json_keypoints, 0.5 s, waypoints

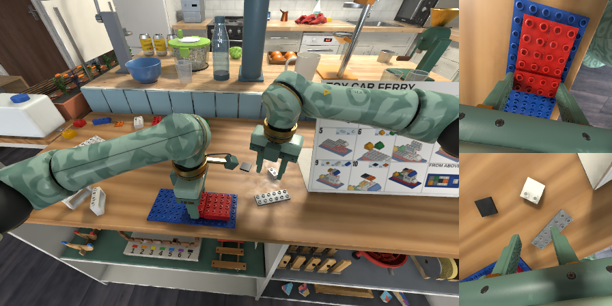R 513 -181 74, 0 1 -100, -58 -81 0, 45. L 482 16 33, 0 1 -100, -96 28 0, 62. Base. Head -11 42. Camera 213 -15 436, 73 -14 -67, -18 -98 0
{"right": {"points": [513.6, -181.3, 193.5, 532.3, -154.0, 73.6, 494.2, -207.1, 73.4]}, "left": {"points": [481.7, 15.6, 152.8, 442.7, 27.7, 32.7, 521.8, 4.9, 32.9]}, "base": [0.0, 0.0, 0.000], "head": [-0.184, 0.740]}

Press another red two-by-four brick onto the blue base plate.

{"right": {"points": [513.3, -181.1, 193.9, 532.0, -153.9, 74.0, 493.9, -207.0, 73.8]}, "left": {"points": [481.0, 13.9, 150.1, 446.7, 24.7, 30.0, 516.5, 4.6, 30.2]}}
